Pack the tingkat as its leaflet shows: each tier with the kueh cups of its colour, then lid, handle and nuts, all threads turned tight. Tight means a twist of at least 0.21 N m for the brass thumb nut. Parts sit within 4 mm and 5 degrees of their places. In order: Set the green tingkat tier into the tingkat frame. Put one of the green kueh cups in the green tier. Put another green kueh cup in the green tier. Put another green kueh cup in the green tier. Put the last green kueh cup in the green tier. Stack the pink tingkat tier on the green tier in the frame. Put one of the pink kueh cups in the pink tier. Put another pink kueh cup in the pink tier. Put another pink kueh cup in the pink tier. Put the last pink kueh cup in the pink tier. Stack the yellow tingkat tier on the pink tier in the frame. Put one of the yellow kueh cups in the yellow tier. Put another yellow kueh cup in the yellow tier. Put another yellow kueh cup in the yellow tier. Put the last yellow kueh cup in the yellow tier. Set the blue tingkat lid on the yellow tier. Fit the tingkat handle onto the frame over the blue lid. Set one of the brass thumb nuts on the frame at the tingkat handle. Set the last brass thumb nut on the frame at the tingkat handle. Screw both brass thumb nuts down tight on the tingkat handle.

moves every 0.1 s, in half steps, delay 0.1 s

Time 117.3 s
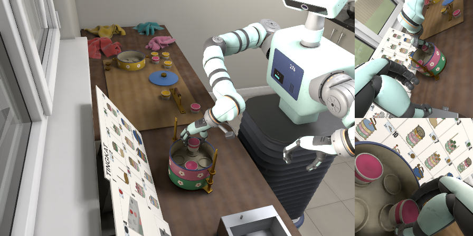C538 R522666427499599517400499496039t513512604i518563605m504563606e540608495 L585629372493600504586508450038t513486604i518435605m504435605e661635359

R501496504
hold
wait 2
R501508502502500499500
R502518499503500498500
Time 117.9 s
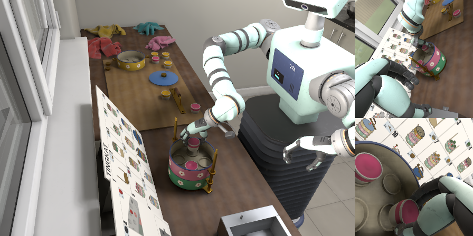C538 R522666428499599517400499496039t513512604i518563605m504563606e540608495 L585628372493600504586508450038t513486604i518435605m504435605e661635359

R503522500
R501518502
R502508503
R501500504
